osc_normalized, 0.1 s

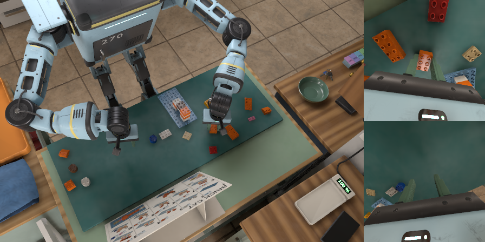R 480 -193 898, 0 1 -100, -40 -92 -1, 48. L 566 175 833, 0 1 -100, -54 -84 0, 31. Base. Camera 981 -294 2019, -38 27 -88, 51 86 4

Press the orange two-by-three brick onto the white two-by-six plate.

[0.000, 0.000, 0.000, 0.000, 0.000, 0.000, 0.12, 0.000, 0.000, 0.000, 0.000, 0.000, 0.000, 0.66, 0.000, 0.000, 0.000]
